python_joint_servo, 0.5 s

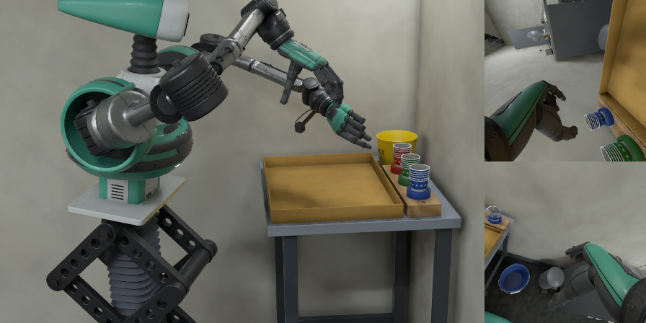R joints 121 28 -77 110 -98 100 -101, 431 -6 387, 0 0 -100, 100 0 0, 96, tips 15 -12 123, 21 106 124, 4 106 125, -13 107 122, -28 104 102. L joints 53 100 -63 116 155 -18 -140, 511 354 188, 85 8 -52, -11 99 -3, 41, tips 15 -8 124, 15 -85 126, 6 -44 74, -10 -40 66, -22 -39 59. Torso joints 252. Base. Camera 719 -1469 748, -28 91 -32, 96 28 -4
right.servo_j([2.105, 0.494, -1.342, 1.914, -1.718, 1.748, -1.754])
right.gripper.move(0.096)
right.move_thumb(0.015, -0.012, 0.123)
right.move_index(0.021, 0.106, 0.124)
right.move_middle(0.004, 0.106, 0.125)
right.move_ring(-0.013, 0.107, 0.122)
right.move_little(-0.028, 0.104, 0.102)
left.servo_j([0.934, 1.744, -1.099, 2.029, 2.706, -0.311, -2.451])
left.gripper.move(0.041)
left.move_thumb(0.015, -0.008, 0.124)
left.move_index(0.015, -0.085, 0.126)
left.move_middle(0.006, -0.044, 0.074)
left.move_ring(-0.010, -0.040, 0.066)
left.move_little(-0.022, -0.039, 0.059)
torso.move(0.252)
base.move(0.000, 0.000, 0.000)

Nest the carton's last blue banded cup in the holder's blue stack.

right.servo_j([2.106, 0.493, -1.341, 1.915, -1.719, 1.748, -1.754])
left.servo_j([1.053, 1.809, -1.208, 2.095, 2.713, -0.319, -2.447])
left.gripper.move(0.040)
left.move_thumb(0.015, -0.009, 0.124)
left.move_index(0.015, -0.084, 0.126)
left.move_little(-0.021, -0.039, 0.059)
